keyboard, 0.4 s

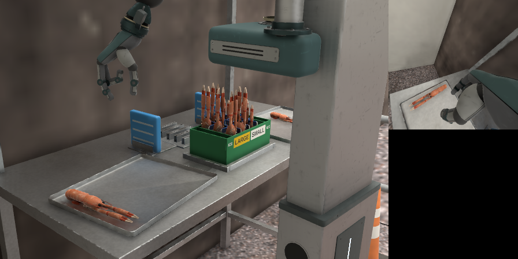R -168 229 953, 21 96 -18, -96 24 16, 25, tips 15 19 124, 15 75 125, 6 43 74. Base. Camera 522, 0 32 95, 100 0 0

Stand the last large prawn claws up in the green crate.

> a15 s37 i9 q25 j9 x1
